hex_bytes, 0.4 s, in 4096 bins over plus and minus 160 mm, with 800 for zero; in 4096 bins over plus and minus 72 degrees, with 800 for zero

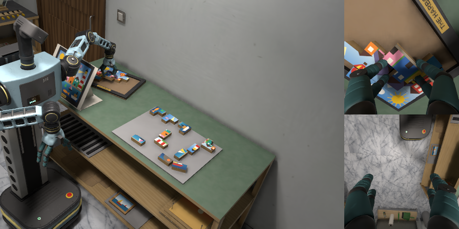R -351 1011 984, 0 100 0, 57 0 82, 112, tips 19 -66 131, 19 66 131, -19 66 131, -19 -66 131. L -290 1236 2070, 0 100 0, -93 0 -36, 55, tips 19 36 131, 19 -35 131, -19 -35 131, -19 36 131. Base. Camera 1301, 9 59 80, 99 -15 0

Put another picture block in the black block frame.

80080080080080080000080080080080080080080080080080080080080A7FB87F800800800A44800800800800800800800800800800800800800800800
